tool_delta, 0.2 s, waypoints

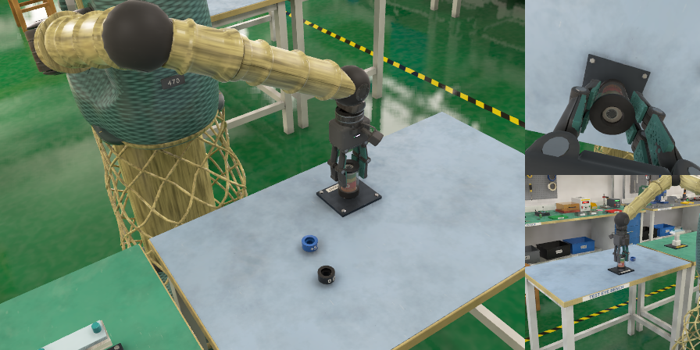R 135 776 1055, -1 100 1, -87 0 -50, 47. Base. Camera 852, -6 59 81, 100 9 0

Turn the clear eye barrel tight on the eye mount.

R501501500500500551494 B500500500
